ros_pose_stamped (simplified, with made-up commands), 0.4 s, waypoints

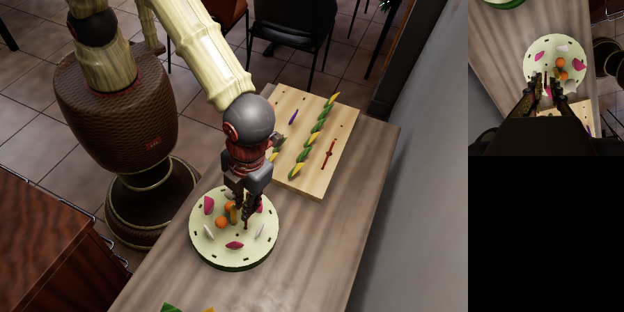R 676 -15 978, 0 -1 -100, -100 -10 1, 17. Base. Camera 935 -266 1640, -46 39 -80, 66 75 -1
pose: {position: {x: 0.6763, y: -0.0154, z: 0.9783}, orientation: {x: 0.741, y: -0.671, z: 0.002, w: 0.005}}
gripper: {position: 0.0174}
base: {forward: 0.0000, left: 0.0000, turn_left: 0.000}

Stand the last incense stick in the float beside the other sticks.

pose: {position: {x: 0.6771, y: -0.0153, z: 0.9855}, orientation: {x: 0.741, y: -0.671, z: 0.002, w: 0.004}}
base: {forward: 0.0001, left: 0.0001, turn_left: 0.000}
